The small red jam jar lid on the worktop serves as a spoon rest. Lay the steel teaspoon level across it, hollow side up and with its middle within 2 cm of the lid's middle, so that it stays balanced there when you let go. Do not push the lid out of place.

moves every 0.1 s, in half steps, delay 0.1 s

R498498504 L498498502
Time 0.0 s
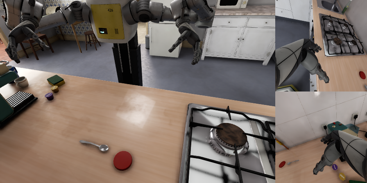C539 R385555395553567447426506433104t509490633i525612635m507613635r489613631e313555486 L547574404453563439412458524104t509510633i525388635m506387635r489387631e601561502

Li499500500m500502500
Li497500500m499521498r499511501
Li494500500m499547484r499545493
Li493500500m500557458r500563468
Lm501539455r501551444
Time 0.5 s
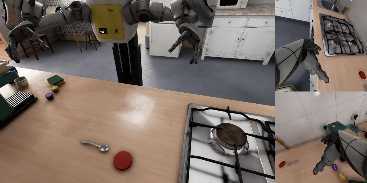C539 R384555395553567447426506433104t509490633i525612635m507613635r489613631e313555486 L547574404453563439412458524093t509510633i521388635m506414631r488407632e601561502

Lm501515469r502522452
hold
Lm500501493r500500492
hold
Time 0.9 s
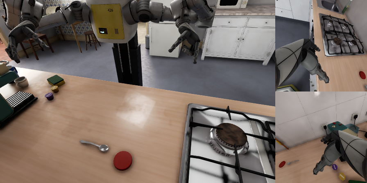C539 R384555395553567447426506433104t509490633i525612635m507613635r489613631e313555486 L547574404453563439412458524073t509510633i517389635m506453585r489457574e601561502

L500498504e496510492
Le493528488
Le491542484
L496498500500502498500t501496501i500502501e489538476
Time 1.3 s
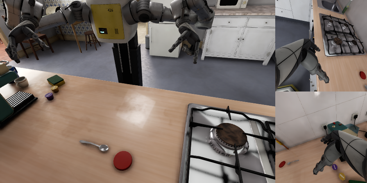C539 R384555395553567447426506433104t509490633i525612635m507613635r489613631e313555486 L547574404453563439412458523073t509510633i517389635m506453581r489457571e601563501

L486500489500506494500t501493501i499506501
L471504477501512488500t501490500i499509500
R498500502 L454510464503520482500t502490500i500510500
L444514452505526478500t501490500i500509500
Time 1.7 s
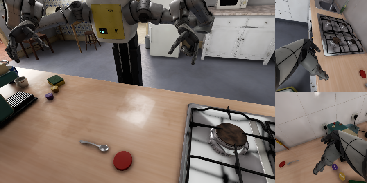C539 R385555395553567447426506433104t509490633i525612635m507613635r489613631e313555486 L544575402453566441412461527061t510502634i516396636m506453581r489457571e600566495

L442516446505528476500t501490500i500509500e492436416
L440516447505528474500t502490500i500510500e484436411
L440516447503530474500t502490500i500510500e480426415
L440514449503530474500t502490500i500511500e474410417
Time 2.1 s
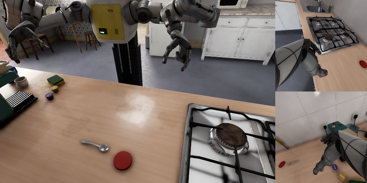C539 R384556394553567447426506433104t509490633i525612635m507613635r489613631e313555486 L533580391455576452413475542042t512490634i516409636m506453581r489457571e598554479

L442516450505528476500t501491500i500511500e468430417
L446512450505528476500t501492500i500511500e460478412
L446514450505530474500t501493500i500511500
L442514452505530474500t501492500i500506500e458546414
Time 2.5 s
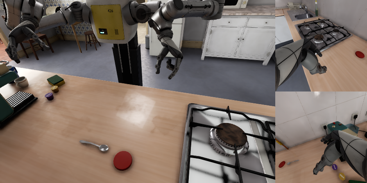C539 R384556395552567447426506433104t509490633i525612635m507613635r489613631e313555486 L521584381461585464420488559024t514478634i516422636m506453580r489457571e592541462

L440516454505530476500t500501500i500503499e450552418
L440514454503530476500t501491498i502513497m500500498r500499499
L442514456503530474500t500499500i500502500m500499500r501500500
L444516456503530474500t500497501
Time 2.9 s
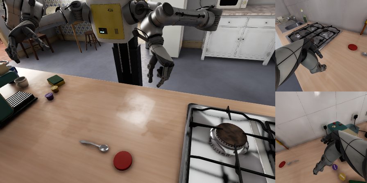C539 R385555394553567447426506433104t509490633i525612635m507613635r489613631e313555486 L512587372469591473431498572016t515474634i517429635m506453580r489457571e583550446

L446516458505528474500t500498500i499500500m500500501
L446516458505528476500t501484496i502516495m500500497r500499498
L446514460505530476500t500499500i499498500m500501500r499500500
L448514462503530476500m500500501
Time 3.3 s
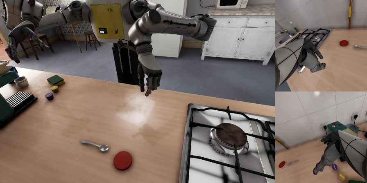C539 R384556395553567447426506433104t509490633i525612635m507613635r489613631e313555486 L499591362484597483450507586003t516465633i517438634m507453579r490457571e572555434

L448514464503528474500r500500501
L450516464503528474500
L450516464503530476500
L452516464503530476500
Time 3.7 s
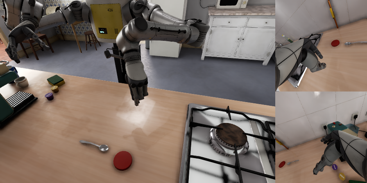C539 R384556395553567447426506433104t509490633i525612635m507613635r489613631e313555486 L491595355498599488468511594010t515468634i516431635m507453580r489457571e560557424

L453514466503528476500
L455514468505528476500
L455514470505530476500e443510470
L455516472503530474500
